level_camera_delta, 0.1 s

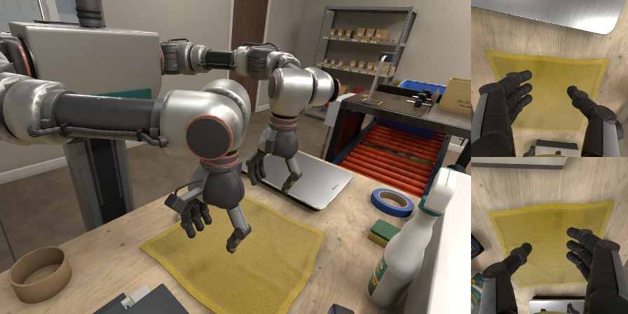R -11 332 327, 0 100 0, -81 -1 59, 58, tips 0 -39 145, 23 36 147, 0 36 147, -23 36 147. L 119 331 512, 0 100 0, 81 0 -59, 58, tips 0 39 145, 23 -37 147, 0 -37 147, -23 -37 147. Camera 445, 4 46 89, 100 -8 0

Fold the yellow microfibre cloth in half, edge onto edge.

R502518501500498500501t500500500i500501500m500500500r500500500 L500519498500498500500t500500500i500500500m500500500r500500500
